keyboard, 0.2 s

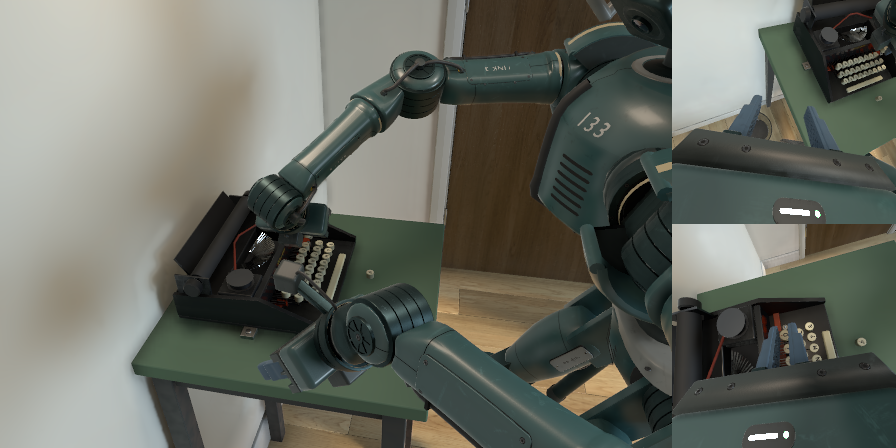R -69 568 790, 14 72 68, 98 1 -21, 13. L -68 500 443, -51 71 48, 70 1 72, 60. Base. Camera 1444, -2 58 82, 100 3 0

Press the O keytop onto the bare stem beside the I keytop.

R> d1 f4 w1 x13
